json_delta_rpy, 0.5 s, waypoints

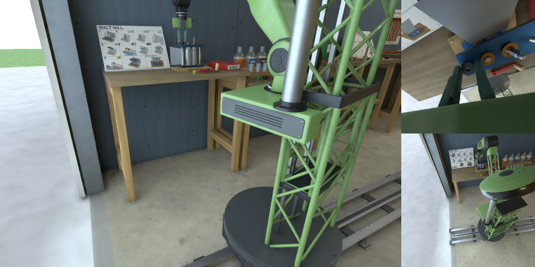R 892 -124 968, 0 0 -100, -40 -91 0, 27. Base. Camera -367 773 1018, 70 -59 -40, -64 -77 1

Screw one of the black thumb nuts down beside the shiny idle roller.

{"arm": {"position": {"x": -0.1, "y": 0.0, "z": 0.0}, "rotation": {"roll": 0.0, "pitch": 0.0, "yaw": -45.8}, "grip": 0.00}, "base": {"forward": 0.1, "left": 0.2, "turn_left": 0.0}}
